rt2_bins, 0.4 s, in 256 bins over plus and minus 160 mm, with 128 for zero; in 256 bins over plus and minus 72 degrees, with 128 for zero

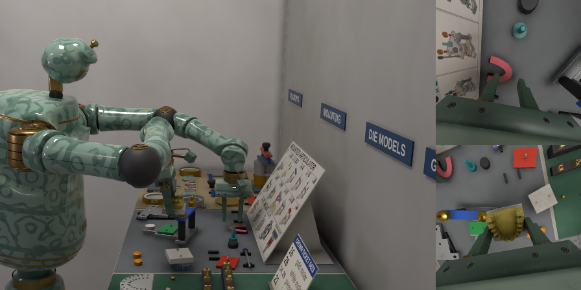R 415 -105 986, 19 -1 -98, -8 -100 0, 66. L 605 57 896, -1 1 -100, -100 5 1, 38. Base. Camera 441 -1476 1426, 7 98 -19, 100 -7 3

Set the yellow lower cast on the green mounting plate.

0 118 195 133 127 128 111 122 128 128 128 128 128 128 166 128 128 128
